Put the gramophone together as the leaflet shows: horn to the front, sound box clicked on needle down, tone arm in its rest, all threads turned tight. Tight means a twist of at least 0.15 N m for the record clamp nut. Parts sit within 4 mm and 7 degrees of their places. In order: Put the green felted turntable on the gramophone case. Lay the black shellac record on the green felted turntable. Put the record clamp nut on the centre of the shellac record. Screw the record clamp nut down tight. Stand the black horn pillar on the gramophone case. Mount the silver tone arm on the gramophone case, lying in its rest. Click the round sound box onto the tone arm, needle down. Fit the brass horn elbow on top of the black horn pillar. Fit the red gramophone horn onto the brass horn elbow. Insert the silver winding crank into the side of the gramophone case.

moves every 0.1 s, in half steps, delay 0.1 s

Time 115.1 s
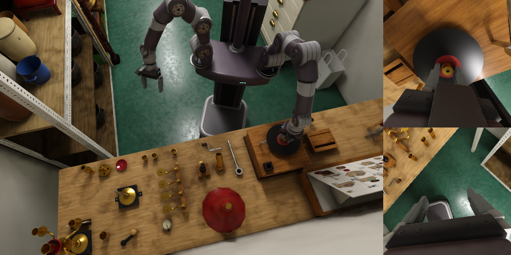C567 R427770421494590457408512537094e472664457 L605786347502600500404502529036e597677394

L499500502497392501500
L501498503499392502500
L502498501499394502500
L502498501499394502500
L501498503498392499500
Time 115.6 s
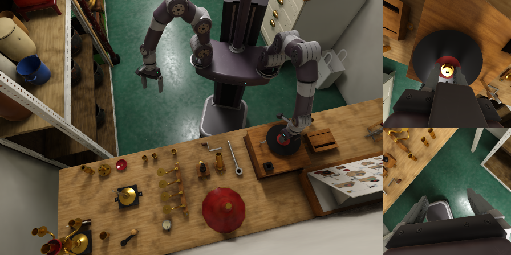C567 R427770421494590457408512537094e472664457 L605786347501600500423501436036e597678394

L501498503498392499500
L499498502497394501500
L500498500497394501500
L502500501499392502500
L502500501499392502500
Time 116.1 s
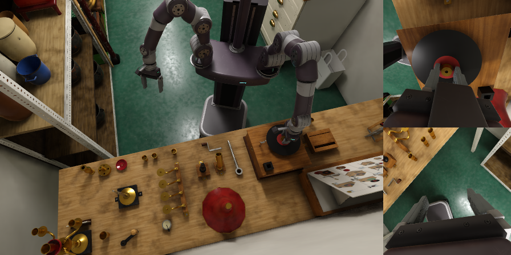C567 R427770421494590457408512537094e472664457 L605786347502600500510500401036e597678394

L501498503497392501500
L501498503498394499500
L501498503498394499500
L500500500499400502500
L499498502499436502500
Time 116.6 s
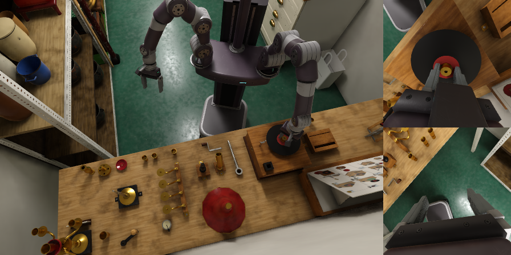C567 R427770421494590457408512537094e472664457 L605786347502600500588499452036e597678394

L501498503500476500500
hold
L502500501500500500483
hold
hold
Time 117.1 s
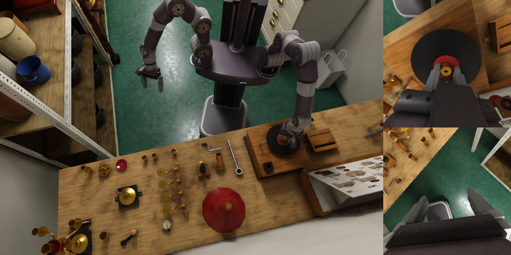C567 R427770421494590457408512537094e472664457 L605786348501600500592499462024e597678394

L504498500
L504498500498508499500
L504498500498546499500
L504498500500584500500
L504498500501604498500
